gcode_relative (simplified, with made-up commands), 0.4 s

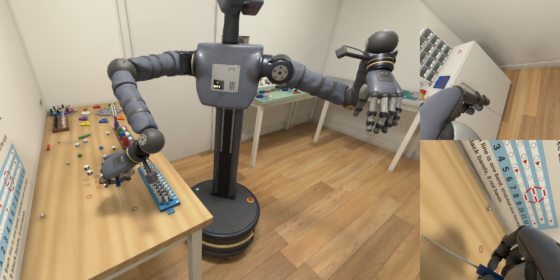R 586 -260 81, -34 -36 -87, 65 -76 5, 1, tips 18 34 106, 18 56 108, 7 44 66, -10 42 59, -22 40 54. L 390 459 320, 0 0 -100, -100 0 0, 96, tips 15 12 123, 21 -106 124, 4 -106 125, -13 -107 122, -28 -104 102. Base. Camera 1032 164 530, -86 -21 -47, -25 97 3

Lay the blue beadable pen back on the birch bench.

T1 G91 G1 X7.7 Y-5.3 Z-9.0 A7.7 B-8.6 C-11.7 S0.0
